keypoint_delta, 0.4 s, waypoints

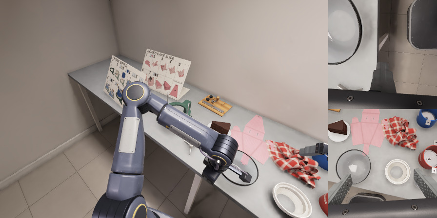R 441 365 202, 21 87 45, 91 0 -42, 110. L 196 601 269, 11 99 11, -69 15 -71, 0. Base. Head 35 42. Camera 724, 0 67 74, 100 0 0

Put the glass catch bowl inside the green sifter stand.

R499501499502498502502498502 L500500500479505478520496521 B500500500
